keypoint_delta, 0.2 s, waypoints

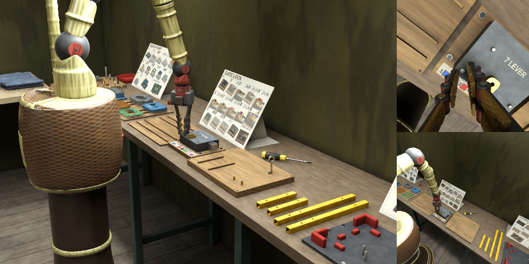R -73 728 2112, 0 100 0, 95 0 -31, 15. Base. Camera 801, 0 33 94, 100 1 0

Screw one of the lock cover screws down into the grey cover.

R504500499499499481500499519 B500500500
